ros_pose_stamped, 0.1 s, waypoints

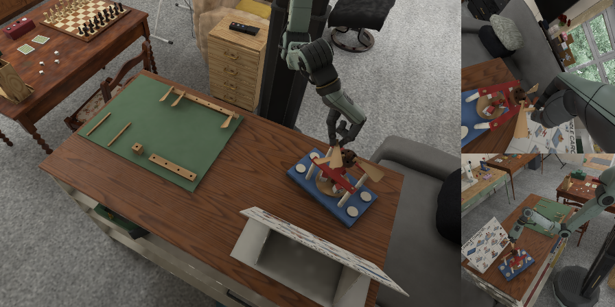R 618 298 1163, 37 6 -93, -2 100 5, 0, tips 19 45 149, 22 67 150, 8 54 77, -13 52 67. Base. Camera 1226 194 1851, -53 -20 -82, -38 92 2
pose: {position: {x: 0.6178, y: 0.2976, z: 1.1627}, orientation: {x: -0.007, y: 0.981, z: 0.029, w: 0.190}}
gripper: {position: 0.0000}
thumb: {thumb_x: 0.0191, thumb_y: 0.0455, thumb_z: 0.1489}
index: {index_x: 0.0218, index_y: 0.0668, index_z: 0.1501}
middle: {middle_x: 0.0083, middle_y: 0.0539, middle_z: 0.0767}
ring: {ring_x: -0.0135, ring_y: 0.0519, ring_z: 0.0674}
base: {forward: 0.0000, left: 0.0000, turn_left: 0.000}

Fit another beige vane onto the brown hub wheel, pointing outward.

pose: {position: {x: 0.6250, y: 0.3352, z: 1.1535}, orientation: {x: 0.019, y: 0.979, z: 0.014, w: 0.201}}
thumb: {thumb_x: 0.0204, thumb_y: 0.0528, thumb_z: 0.1466}
index: {index_x: 0.0228, index_y: 0.0600, index_z: 0.1482}
middle: {middle_x: 0.0083, middle_y: 0.0535, middle_z: 0.0770}
ring: {ring_x: -0.0134, ring_y: 0.0519, ring_z: 0.0673}
base: {forward: 0.0002, left: 0.0000, turn_left: 0.000}
